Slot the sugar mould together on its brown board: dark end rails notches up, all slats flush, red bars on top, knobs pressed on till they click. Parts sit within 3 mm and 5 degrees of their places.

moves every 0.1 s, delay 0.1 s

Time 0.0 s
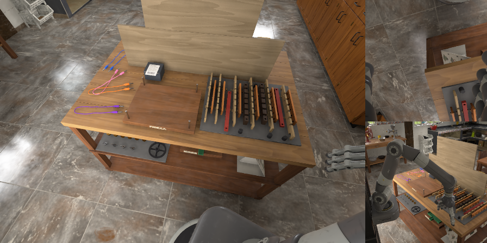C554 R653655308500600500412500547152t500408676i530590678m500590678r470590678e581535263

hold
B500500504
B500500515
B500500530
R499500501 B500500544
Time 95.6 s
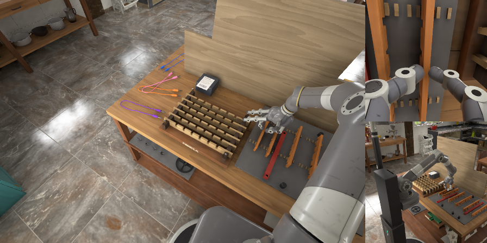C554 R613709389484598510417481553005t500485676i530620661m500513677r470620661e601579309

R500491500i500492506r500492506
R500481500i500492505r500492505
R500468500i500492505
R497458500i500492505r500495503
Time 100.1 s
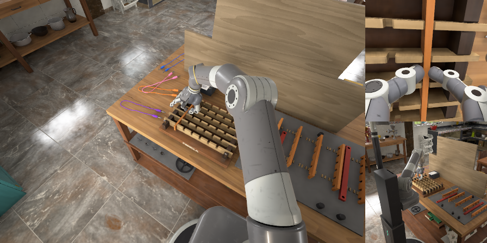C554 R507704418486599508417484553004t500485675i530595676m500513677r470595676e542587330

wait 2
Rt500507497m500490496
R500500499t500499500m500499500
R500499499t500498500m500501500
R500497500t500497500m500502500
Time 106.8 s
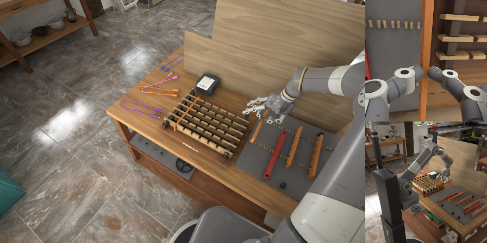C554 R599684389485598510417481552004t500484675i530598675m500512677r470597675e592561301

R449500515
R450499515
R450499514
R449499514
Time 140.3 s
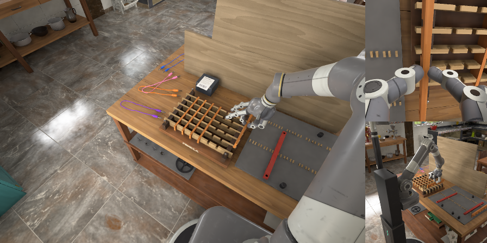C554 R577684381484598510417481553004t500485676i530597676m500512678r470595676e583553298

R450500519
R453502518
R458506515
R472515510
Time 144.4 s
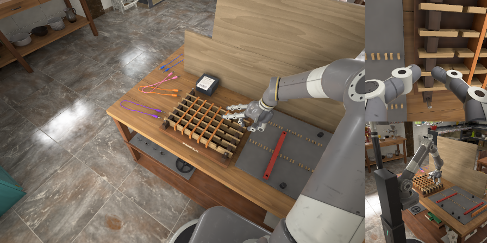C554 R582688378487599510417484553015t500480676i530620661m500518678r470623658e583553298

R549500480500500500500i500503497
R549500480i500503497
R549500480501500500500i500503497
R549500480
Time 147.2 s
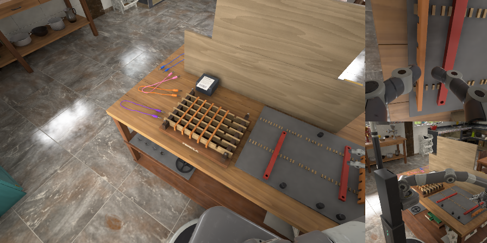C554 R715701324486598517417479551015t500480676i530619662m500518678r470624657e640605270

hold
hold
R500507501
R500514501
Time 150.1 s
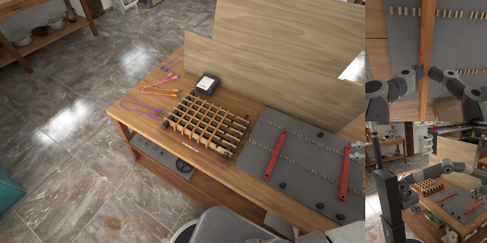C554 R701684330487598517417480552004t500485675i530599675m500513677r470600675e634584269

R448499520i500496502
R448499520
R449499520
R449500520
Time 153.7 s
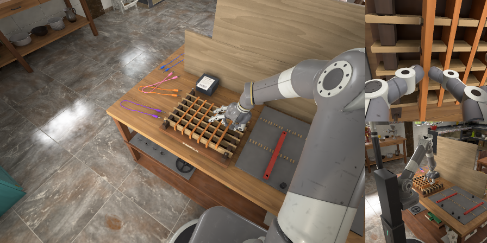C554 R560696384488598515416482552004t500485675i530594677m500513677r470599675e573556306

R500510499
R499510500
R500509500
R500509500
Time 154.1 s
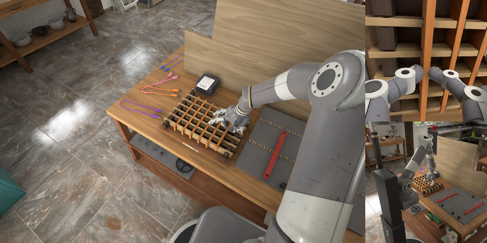C554 R560700384489598515416483552004t500485675i530594677m500513677r470599675e573558308

R500509500
R500509500
R500508500
R500505499
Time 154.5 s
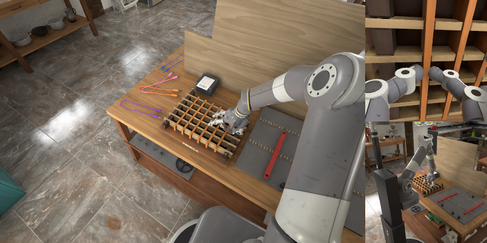C554 R560704384489598515416483552004t500485675i530594677m500513677r470599675e573560310

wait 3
Rt500507497m500490496
R500499500t500499500m500499500
Rt500498500m500501500
R500497500t500497500m500502500
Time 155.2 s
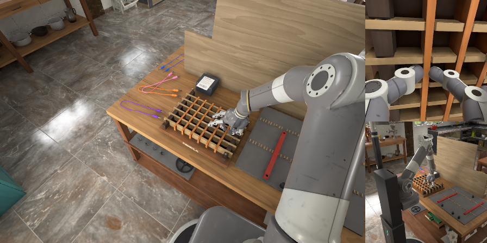C554 R560705384489598515416483552006t500484675i530594677m500513677r470599675e573561311

R500490500t500497500m500503500
R501481500t500501500m500500499
R506469497t500492500i500510495m500508500r500508495
R513463493t500492500i500517491m500508500r500514491e500479478
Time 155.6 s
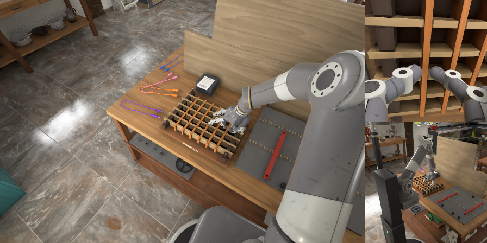C554 R560699384489598515416483552011t500482675i530595677m500516677r470599675e573558308

R526471486499500499500t500492500i500521487m500508501r500515490
R538484480498501498500i500519487r500516489
R544495478497501498500i500513490r500513490
R546499478497501498500i500508493m500501500
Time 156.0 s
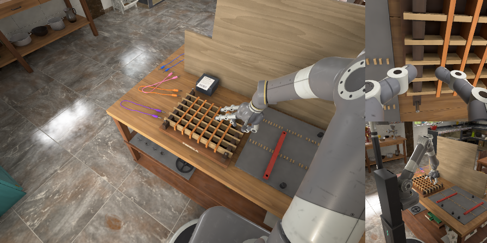C554 R573688377491599514416485553027t500474676i530619662m500524678r470619662e575550299

R545500476i500503497r500503497
R545500476498501498500i500505496r500504496
R545500477498501497500i500505496
R545500477498500498500
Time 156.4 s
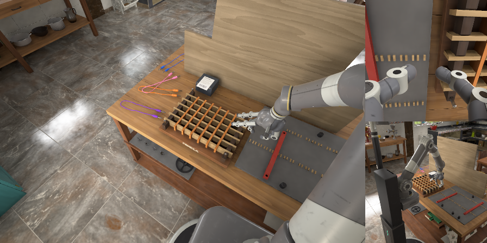C554 R591688368494599512417488554028t500473676i530621660m500525678r470621661e582549293

R545501477498500498500
R545504477498501498500
R538517480498501498500
R530530485498501498500
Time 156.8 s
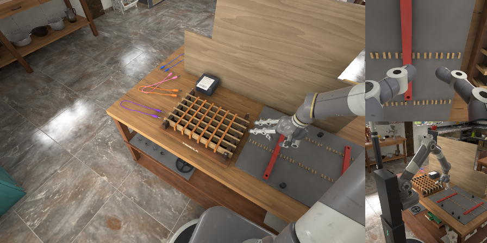C554 R611689358497600509417492555028t500473676i530623658m500525678r470621660e589549288

R517537492i500502498
R506536497
R500527499
R500516500
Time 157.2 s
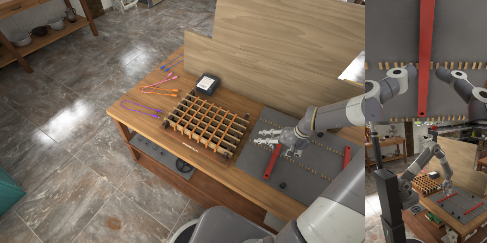C554 R620705354498600507417494556028t500473676i530623659m500525678r470621660e597557293

R500507500
hold
hold
hold
R500508500
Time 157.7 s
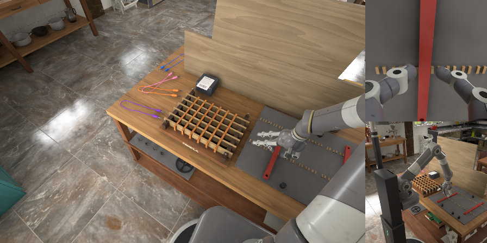C554 R620708354498600507417495556028t500473676i530623659m500525678r470621660e598560295

R500515500
R500514500
R500509500
R499507500
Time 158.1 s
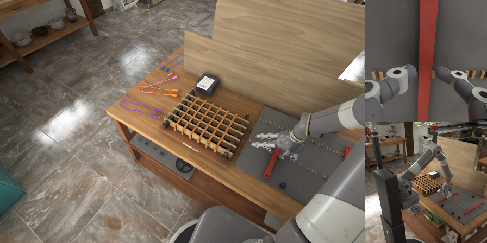C554 R620712354498600507417495556028t500473676i530623659m500525678r470621660e599562297

R500507500
R500505500
hold
Rt500504501i500502498m500495500r500504496
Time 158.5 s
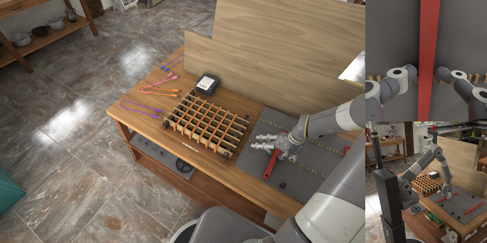C554 R620715354499600507417495556028t500474675i530623659m500525678r470621660e600564298

hold
Rm500495500
Rt500505500m500496500
Rt500504498i500502498m500495498r500504497
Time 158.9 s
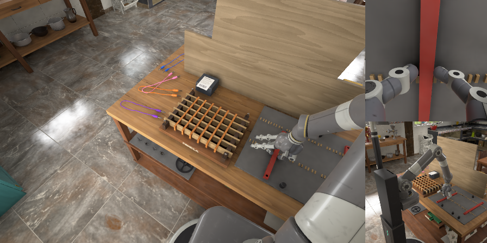C554 R620715354499600507417495555022t500476676i530622659m500521678r470620661e599564299

Rt500508497i500499501m500488495r500501499
Rt500512495i500495504m500481492r500496503
Rt500513495i500492506m500480492r500492506
R500497500t500513495i500491507r500492506
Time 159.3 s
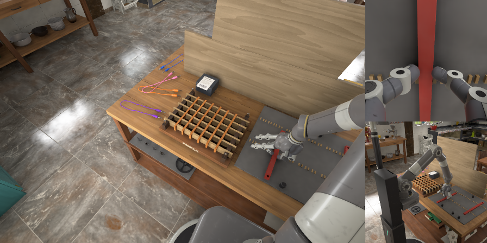C554 R620715354499600507417495555017t500478675i530620661m500518677r470620661e599564298

R500488500i500492506r500492506
R499474500i500492505r500492505
R497461501i500496503r500492505
R490456505i500496502r500492505
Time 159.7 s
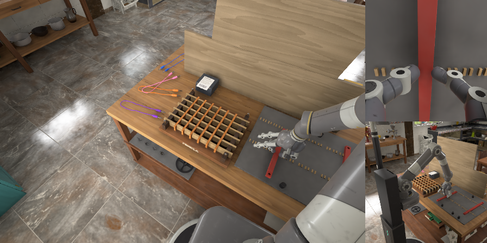C554 R619710354499600507417495556016t500478675i530609669m500518677r470610668e598560295

R479458511i500496502r500492505
R468468518i500498501r500493504
R459482523i500496502e472491508
R455493525500499500500i500495502
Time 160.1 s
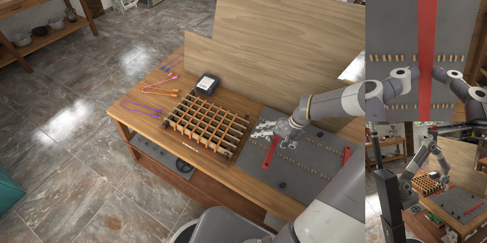C554 R609691360499600508417495556016t500478675i530605672m500518677r470600674e589551291

R454498526
R454499525i500496502r500498501
R454500525i500495502
R454501525
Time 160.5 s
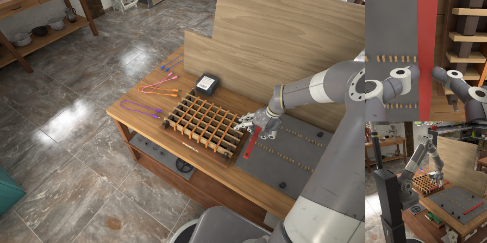C554 R588690371499600507417495555016t500478675i530599675m500518677r470598675e578550297

R454500526501500500500
R453500525
R454499525501499500500
R454500525
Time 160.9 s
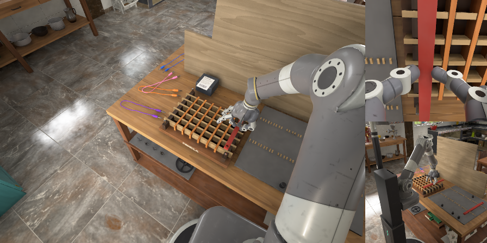C554 R570690381499600508417495555016t500478675i530595676m500518677r470597676e568553304

R454500525
R453500525
R454499525
R454500525
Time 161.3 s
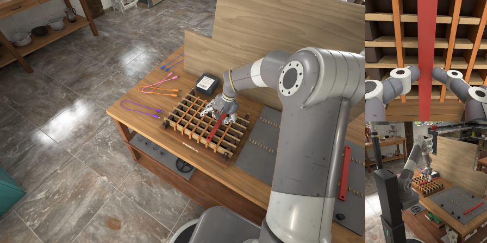C554 R549690392499600508416495554016t500478675i530595676m500518677r470597676e559558311

R454500525
R453500526501499500500
R454500526
R454500525
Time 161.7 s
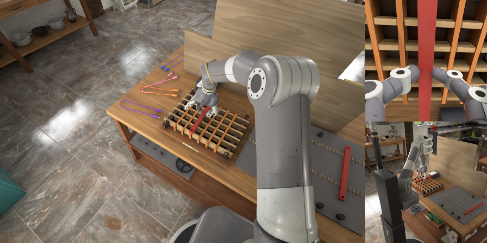C554 R528691403499600508416495554016t500478675i530595676m500518677r470597676e548565318

R454499525
R456499524
R461500521
R471501516
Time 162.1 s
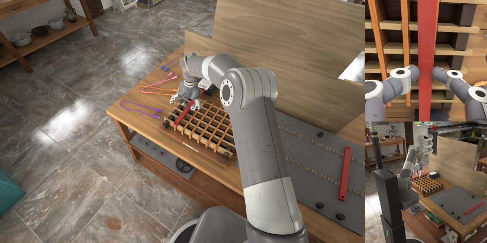C554 R506690415499600508416495554016t500478675i530595676m500518677r470597676e536577324

R482502510
R492501505
hold
hold
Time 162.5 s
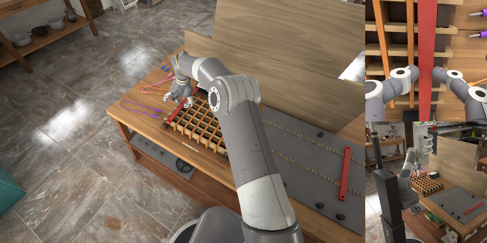C554 R499691419499600508416495554016t500478675i530595676m500518677r470597676e531584327

R500500500501500500500
R500500500
hold
R496499502
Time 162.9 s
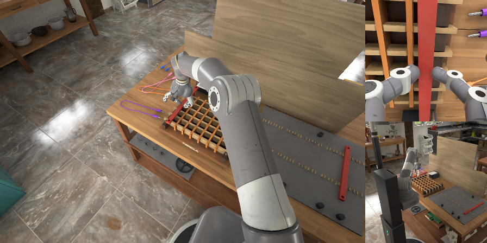C554 R499691419499600509416494554016t500478675i530595676m500518677r470597676e531584327

R489500508500501499500
R485503510500502498500
R487506508
R493507504500501499500
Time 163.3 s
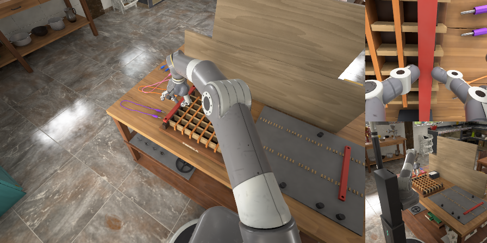C554 R494692422501600509417496555016t500478675i530595676m500518677r470597676e527589328

R499507502
R500507501
hold
hold
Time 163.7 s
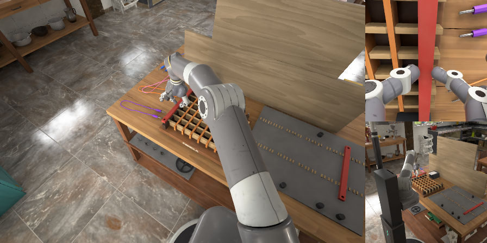C554 R493695423502600509417496556016t500478675i530595676m500518677r470597676e525593329

hold
R500505500
R500511500
R500512500
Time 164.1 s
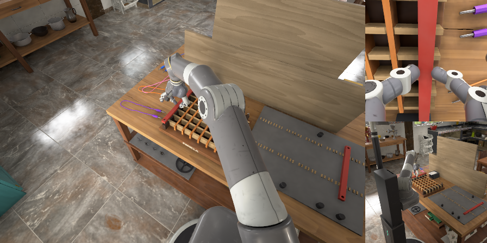C554 R493696423502600509417496556016t500478675i530595676m500518677r470597676e525594330

R500508500
R500506500
R500506500
R500504500
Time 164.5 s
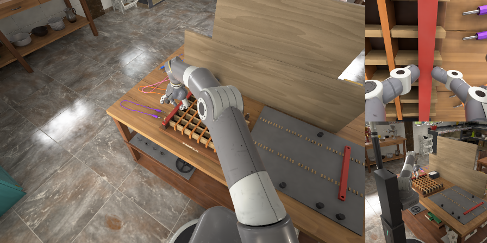C554 R493701423502600509417496556016t500478675i530595676m500518677r470597676e525596330

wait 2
Rt500506498m500490497
R500501500t500499500m500499500
R500500500t500498500m500501500
R501499500t500497500m500503500
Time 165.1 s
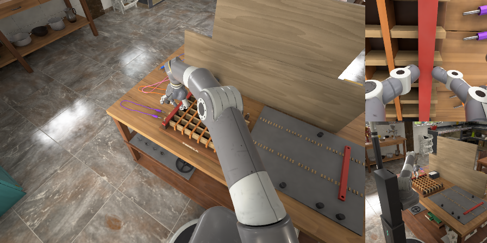C554 R493701423502600509417496556017t500478675i530595676m500518677r470597676e525596330

R501492500
R502483500
R509473496i500509496m500502500r500508496
R519469491t500499500i500517491m500503500r500516491
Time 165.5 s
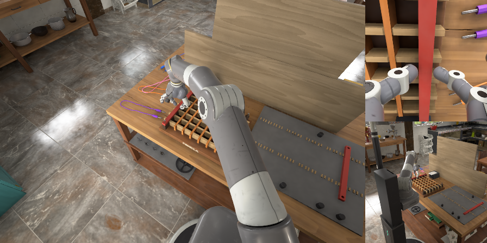C554 R493697423502600509417496555023t500475675i530595676m500521677r470597676e525594329

R534478485t500498501i500517490r500516490
R545491480499500501500i500516489r500512492
R550499478i500514490
R550500479i500511492m500501500r500506495
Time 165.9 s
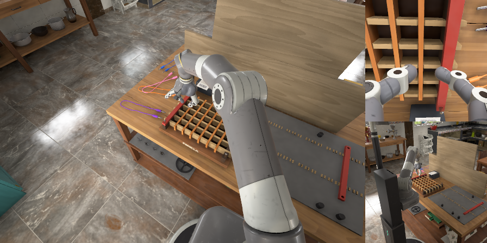C554 R507688417501600509417496555027t500474676i530613666m500524678r470612667e534578325

R549499478499500500500i500506495r500505496
R550499478i500502498r500505496
R550500478498500500500i500501499
R550500478i500503497r500505496
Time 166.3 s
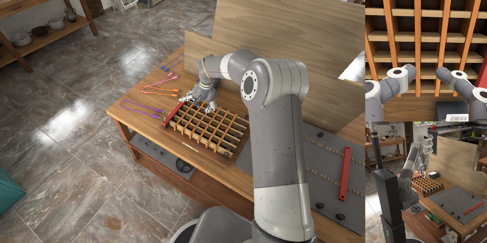C554 R529688407500600509417495555028t500473676i530622659m500525678r470617664e547567319

R550500479r500505495
R549500478499500500500r500505495
R549500478i500504496r500505496
R549500479499500500500r500503497e521490487
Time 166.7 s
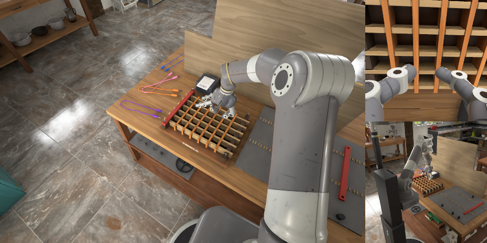C554 R548688399500600508417496555028t500473676i530622660m500525678r470620661e559561313

R550499479r500504496e521491487
R550499479499500500500r500502498e523493487
R550500478e524494487
R549501478499500500500e523496488
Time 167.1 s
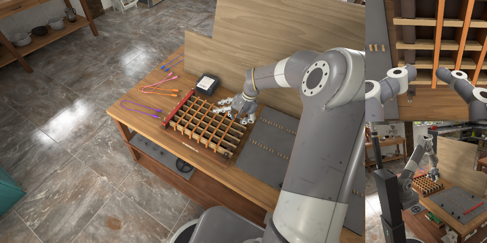C554 R573688389500600507416496555028t500473676i530622659m500525678r470624657e569556307

R549500479e523497488
R549500478499500500500e523498488
R550500478499500501500e522499488
R550500478e522501488
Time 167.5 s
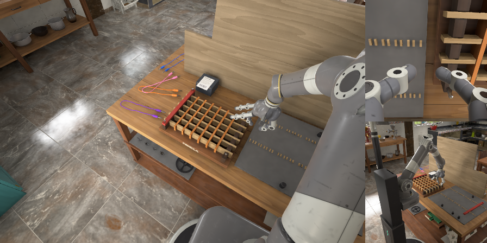C554 R595688379500600506416496555028t500473676i530622659m500525678r470625657e580555302

R550500479e522502488
R549499479499500500500e522502488
R549500478
R549500478
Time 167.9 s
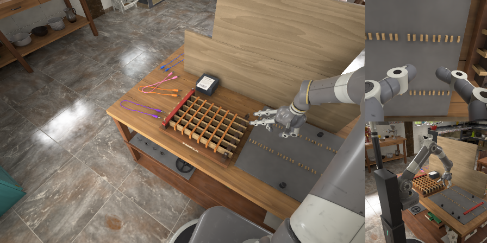C554 R617688370498600505416496554028t500473676i530622659m500525678r470625657e590555296

R550500478
R550500479499500500500
R549500479
R549500479
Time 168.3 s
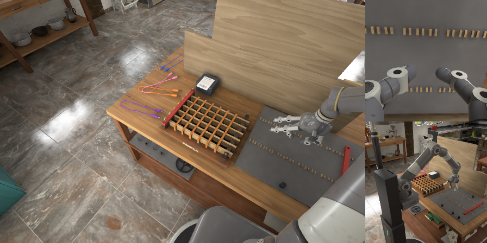C554 R639688360498600504416496554028t500473676i530622659m500525678r470625657e600558291

R549500478
R549500478499499500500
R550500478
R550500479
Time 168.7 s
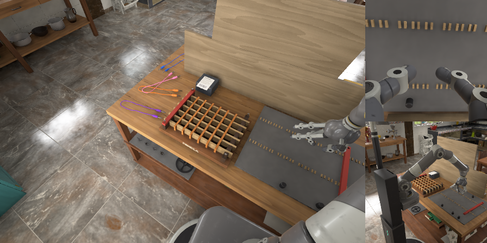C554 R661688351498600503416496554028t500473676i530622659m500525678r470625657e610563287

R549500479
R549501478
R549503478499500500500
R547508480
